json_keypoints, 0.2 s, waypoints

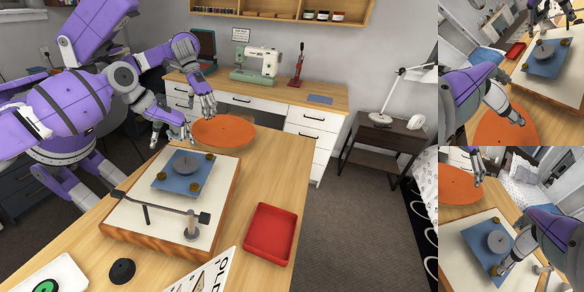R 487 -154 1058, 0 1 -100, 91 42 1, 69, tips 15 -11 123, 15 102 125, 6 44 74, -10 40 66. L 485 80 1052, 0 0 -100, -82 57 0, 90, tips 15 5 125, 21 -99 125, 4 -99 126, -12 -100 122. Base. Camera 741 -649 1423, -19 80 -56, 97 25 3
{"right": {"points": [486.4, -154.8, 1177.6, 446.3, -172.8, 1057.4, 527.1, -135.2, 1057.8], "thumb": [14.9, -11.3, 123.3], "index": [15.0, 101.9, 124.8], "middle": [5.7, 43.8, 74.4], "ring": [-10.2, 39.8, 66.4]}, "left": {"points": [484.7, 79.7, 1171.9, 440.1, 111.3, 1051.8, 530.0, 48.3, 1052.0], "thumb": [15.2, 5.5, 124.6], "index": [21.0, -99.3, 125.4], "middle": [4.3, -99.2, 125.6], "ring": [-12.0, -99.8, 121.9]}, "base": [0.0, 0.0, 0.000]}

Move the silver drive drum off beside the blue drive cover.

{"right": {"points": [502.6, -143.2, 1169.8, 464.6, -161.6, 1049.9, 540.6, -126.2, 1049.7], "thumb": [15.0, -8.0, 124.1], "index": [15.0, 98.7, 125.6], "middle": [5.7, 43.8, 74.3], "ring": [-9.9, 40.4, 66.3]}, "left": {"points": [484.9, 79.8, 1171.8, 440.2, 111.3, 1051.7, 530.1, 48.3, 1051.9], "thumb": [15.3, 5.8, 125.0], "index": [21.0, -99.0, 125.6], "middle": [4.4, -99.4, 125.6], "ring": [-12.0, -99.6, 122.2]}}
